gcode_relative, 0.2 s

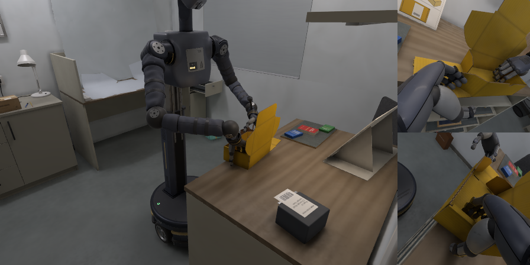R 489 -105 838, 2 -2 -100, -19 98 -2, 70, tips 15 5 124, 21 88 125, 3 91 125, -13 90 122, -27 90 109. L 397 143 866, 7 -91 -40, -100 -8 0, 50, tips 15 -14 124, 21 -79 125, 4 -79 125, -12 -80 122, -27 -82 109. Base. Camera 1060 -906 1442, -65 63 -43, 70 71 -1

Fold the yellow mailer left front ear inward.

T1 G91 G1 X0.0 Y0.0 Z0.0 A0.0 B0.0 C0.0 S72.8
T1 M100 (index) 0.6 0.9 -1.0
T1 M100 (middle) 0.3 -1.0 0.0
T2 G91 G1 X16.6 Y-29.0 Z0.3 A0.0 B0.0 C0.0 S49.3
